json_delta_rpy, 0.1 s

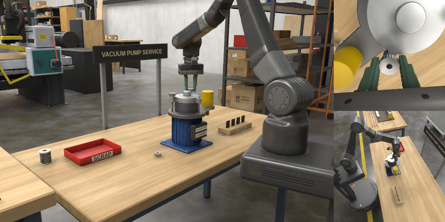R 538 -245 253, 0 0 -100, 76 66 0, 29. Base. Camera -97 1036 514, 50 -83 -25, -86 -51 0

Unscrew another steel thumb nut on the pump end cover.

{"arm": {"rotation": {"roll": 0.0, "pitch": 0.0, "yaw": 2.0}, "grip": 0.40}}
